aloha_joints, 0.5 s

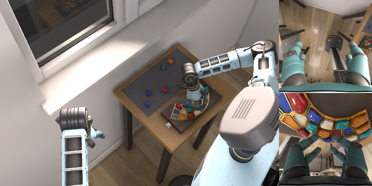R joints 32 72 -64 114 -103 89 -54, 272 -322 55, -41 -3 -91, 8 -100 0, 35, tips 19 -26 131, 19 25 131, -19 20 130, -19 -20 130. L joints 124 50 -105 101 -67 97 -41, 457 220 389, 0 0 -100, 0 -100 0, 112, tips 19 66 131, 19 -66 131, -19 -66 131, -19 66 131. Torso joints 794. Base. Camera 131 406 1366, 27 -41 -87, -81 -58 2
[2.159, 0.877, -1.835, 1.756, -1.172, 1.696, -0.715, 1.00, 0.019, 0.066, 0.131, 0.019, -0.066, 0.131, -0.019, -0.066, 0.131, -0.019, 0.066, 0.131, 0.560, 1.260, -1.120, 1.998, -1.802, 1.555, -0.946, 0.31, 0.019, -0.026, 0.131, 0.019, 0.025, 0.131, -0.019, 0.020, 0.130, -0.019, -0.020, 0.130, 0.794, 0.000, 0.000, 0.000]

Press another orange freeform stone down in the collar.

[2.159, 0.877, -1.835, 1.755, -1.172, 1.696, -0.716, 1.00, 0.019, 0.066, 0.131, 0.019, -0.066, 0.131, -0.019, -0.066, 0.131, -0.019, 0.066, 0.131, 0.549, 1.301, -1.115, 1.966, -1.788, 1.530, -1.012, 0.29, 0.019, -0.024, 0.131, 0.019, 0.024, 0.131, -0.019, 0.025, 0.131, -0.019, -0.025, 0.131, 0.794, 0.000, 0.000, 0.000]
